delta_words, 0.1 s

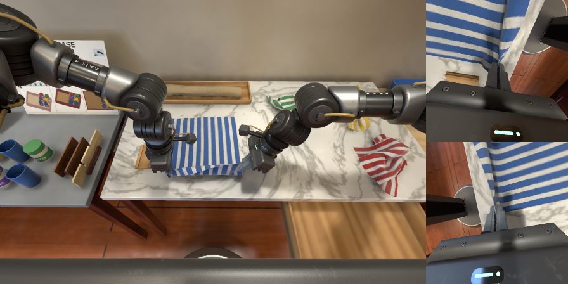R 93 557 299, -47 88 -5, 0 6 100, 2. L -142 564 294, 0 100 -5, 1 -5 -100, 3. Base. Head 0 54. Camera 1454, 0 81 58, 100 0 0

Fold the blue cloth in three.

R left 1 up 8 away 14 tipnear 3 close 2 L left 2 up 8 away 14 tipnear 3 open 3 B500500500 E501500
